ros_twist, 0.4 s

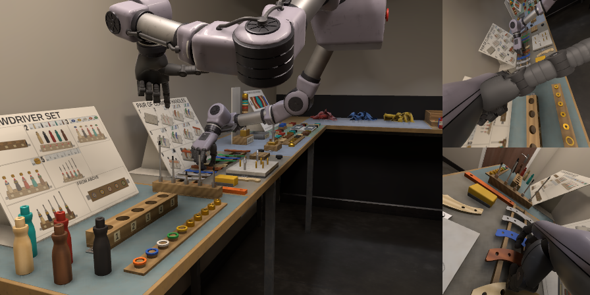R 495 -168 863, 0 0 -100, 23 97 0, 18, tips 15 23 109, 23 69 109, 5 44 74, -11 40 66, -27 38 59. L 390 329 1122, -9 15 -99, -49 85 17, 76, tips 122 -1 32, 30 -143 97, 5 -40 64, -11 -38 59, -27 -36 55. Base. Camera -73 1118 1196, 36 -92 -18, -93 -37 0

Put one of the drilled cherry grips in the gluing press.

right_twist: {linear: {x: 0.000, y: 0.000, z: 0.000}, angular: {x: 0.00, y: 0.00, z: 0.00}}
right_gripper: {position: 0.009}
right_thumb: {thumb_x: 0.000, thumb_y: 0.010, thumb_z: 0.000}
right_index: {index_x: -0.003, index_y: -0.021, index_z: 0.002}
right_middle: {middle_x: 0.000, middle_y: 0.000, middle_z: 0.000}
right_ring: {ring_x: 0.000, ring_y: 0.000, ring_z: 0.000}
right_little: {little_x: 0.000, little_y: 0.000, little_z: 0.000}
left_twist: {linear: {x: 0.000, y: 0.000, z: 0.000}, angular: {x: 0.00, y: 0.00, z: 0.00}}
left_gripper: {position: 0.076}
left_thumb: {thumb_x: 0.000, thumb_y: 0.000, thumb_z: 0.000}
left_index: {index_x: 0.000, index_y: 0.000, index_z: 0.000}
left_middle: {middle_x: 0.000, middle_y: 0.000, middle_z: 0.000}
left_ring: {ring_x: 0.000, ring_y: 0.000, ring_z: 0.000}
left_little: {little_x: 0.000, little_y: 0.000, little_z: 0.000}
cmd_vel: {linear: {x: 0.000, y: 0.000}, angular: {z: 0.000}}
